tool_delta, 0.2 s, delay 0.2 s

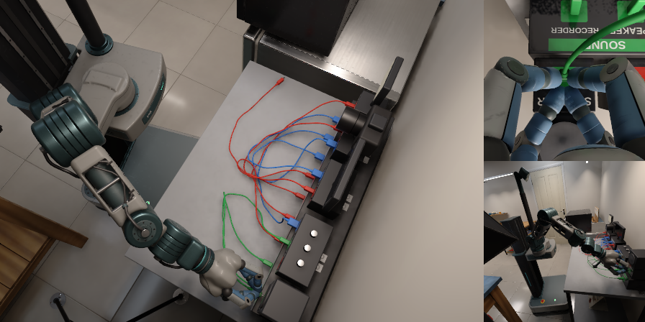R 46 905 31, 70 62 -35, 71 -56 43, 5, tips 0 -16 155, 16 0 155, 0 8 151, -8 0 151. Base. Camera 1035, 2 93 38, 100 -2 0

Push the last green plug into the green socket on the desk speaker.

R491508517499498500495t500531478i456500461m500466469r534500469 B500500500
